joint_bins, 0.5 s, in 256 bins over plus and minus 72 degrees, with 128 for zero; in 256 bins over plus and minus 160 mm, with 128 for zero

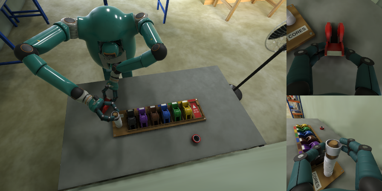R joints 105 56 -114 97 -74 -23 -106, 616 -21 193, 58 78 -21, 81 -54 21, 36, tips 0 -31 145, 12 21 146, -12 25 146. L joints 103 33 -105 119 -151 55 8, 428 -75 41, 53 -43 -74, -63 -78 0, 38, tips 0 28 145, 12 -28 146, -12 -27 146. Torso joints 473. Base. Camera 909 72 879, -49 11 -87, 18 98 3

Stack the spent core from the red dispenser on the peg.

125 126 128 126 127 126 127 94 128 121 129 128 132 128 128 135 129 128 128 128 128 128 128 128 48 128 128 128 128 128 128 128 128 128 128 128 128 128
